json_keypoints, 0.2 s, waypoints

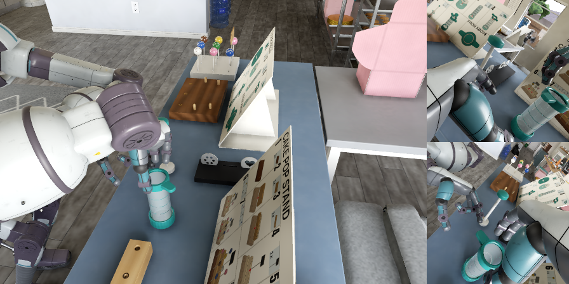R 708 -399 173, -1 1 -100, 24 97 1, 74, tips 21 11 153, 34 105 155, 9 106 154. L 634 -290 81, 52 -71 -47, -81 -59 0, 56, tips 21 -6 153, 21 -110 155, 9 -54 93. Base. Camera 805 -954 667, 5 79 -61, 100 -8 -1
{"right": {"points": [708.9, -400.6, 292.6, 696.1, -444.6, 172.1, 719.0, -353.1, 173.1], "thumb": [21.5, 11.0, 153.0], "index": [34.1, 105.3, 154.7], "middle": [9.0, 106.1, 154.3]}, "left": {"points": [570.7, -204.9, 137.6, 603.0, -312.6, 81.0, 664.4, -267.4, 81.3], "thumb": [21.4, -5.6, 153.1], "index": [21.4, -110.2, 154.7], "middle": [8.6, -54.4, 93.4]}, "base": [0.0, 0.0, 0.000]}

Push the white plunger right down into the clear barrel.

{"right": {"points": [709.1, -386.0, 319.6, 698.5, -426.9, 199.4, 718.9, -343.9, 199.8], "thumb": [21.5, 17.0, 153.0], "index": [34.1, 100.3, 154.7], "middle": [9.0, 101.1, 154.3]}, "left": {"points": [571.1, -204.6, 137.6, 602.8, -312.7, 80.9, 664.9, -266.9, 80.8], "thumb": [20.7, -4.7, 153.0], "index": [21.4, -110.4, 154.7], "middle": [8.7, -54.3, 93.1]}, "base": [0.6, 0.3, 0.000]}
